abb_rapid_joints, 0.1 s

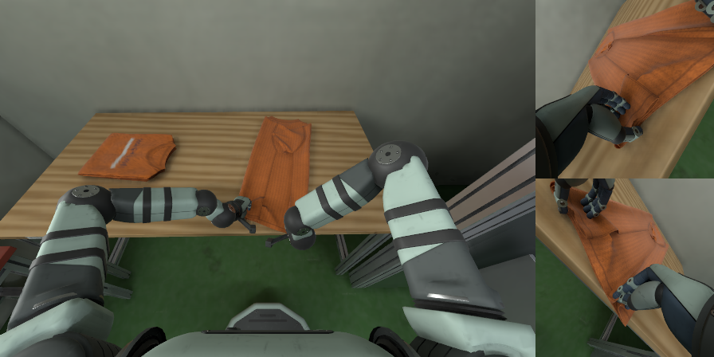R joints 99 8 46 118 59 46 17, 421 -75 20, -1 0 -100, 100 1 -1, 0, tips 8 38 103, 18 36 103, 3 47 108, -11 38 102. L joints 81 34 69 108 36 45 -50, 485 83 14, 3 -2 -100, -96 27 -4, 35, tips 13 -15 104, 17 -63 105, 3 -63 105, -11 -64 102. Torso joints 761. Base. Head 0 52. Camera 130 0 687, 61 0 -79, 0 -100 0
T_ROB_R: MoveAbsJ [98.9,7.9,46.5,117.9,58.6,45.7,17.4], vmax, fine, tool0;
T_ROB_R: g_MoveTo 0.0;
T_ROB_R: Set_thumb [8.4,38.4,103.2];
T_ROB_R: Set_index [17.5,36.1,103.2];
T_ROB_R: Set_middle [2.7,46.6,108.0];
T_ROB_R: Set_ring [-10.8,38.0,101.8];
T_ROB_L: MoveAbsJ [80.5,34.4,68.6,108.1,35.9,45.2,-50.1], vmax, fine, tool0;
T_ROB_L: g_MoveTo 35.2;
T_ROB_L: Set_thumb [12.5,-15.5,104.5];
T_ROB_L: Set_index [17.4,-63.1,105.4];
T_ROB_L: Set_middle [3.3,-63.4,105.0];
T_ROB_L: Set_ring [-10.9,-63.8,102.2];
Set_torso [760.9];
Set_base [0.0,0.0,0.0];
Set_head [-0.1,51.9];

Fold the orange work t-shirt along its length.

T_ROB_R: MoveAbsJ [98.4,8.4,47.2,117.9,59.3,45.9,17.3], vmax, fine, tool0;
T_ROB_R: Set_thumb [14.9,51.9,94.7];
T_ROB_R: Set_index [16.5,35.1,100.7];
T_ROB_R: Set_middle [3.2,43.1,103.5];
T_ROB_R: Set_ring [-11.3,47.0,102.8];
T_ROB_L: MoveAbsJ [80.5,34.3,68.6,107.9,36.0,45.0,-50.1], vmax, fine, tool0;
T_ROB_L: g_MoveTo 35.8;
T_ROB_L: Set_thumb [12.7,-14.9,104.3];
T_ROB_L: Set_index [17.6,-63.5,105.6];
T_ROB_L: Set_middle [3.1,-64.3,106.1];
T_ROB_L: Set_ring [-10.9,-63.6,102.2];
Set_base [0.2,0.0,0.0];
Set_head [0.1,52.0];
